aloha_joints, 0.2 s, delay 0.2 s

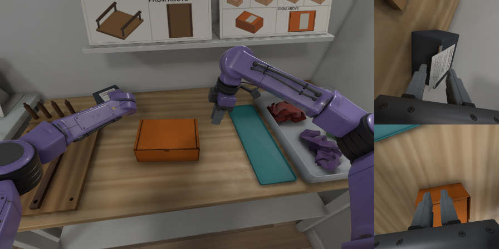R joints 95 40 96 86 -45 -113 -1, 564 -164 967, 2 15 -99, -100 10 0, 18. L joints 90 19 71 56 -126 -70 21, 796 234 905, 78 41 -47, 42 22 88, 38. Torso joints 679. Base. Head -7 46. Camera 130 -10 1397, 69 -8 -72, -12 -99 0
[1.573, 0.332, 1.247, 0.980, -2.199, -1.223, 0.366, 0.40, 1.653, 0.701, 1.677, 1.494, -0.782, -1.974, -0.017, 0.19, 0.679, 0.000, 0.000, 0.000, -0.122, 0.798]

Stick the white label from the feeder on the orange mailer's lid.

[1.571, 0.334, 1.242, 0.979, -2.213, -1.206, 0.369, 0.00, 1.651, 0.696, 1.676, 1.485, -0.783, -1.975, -0.021, 0.19, 0.679, 0.000, 0.000, 0.000, -0.124, 0.798]
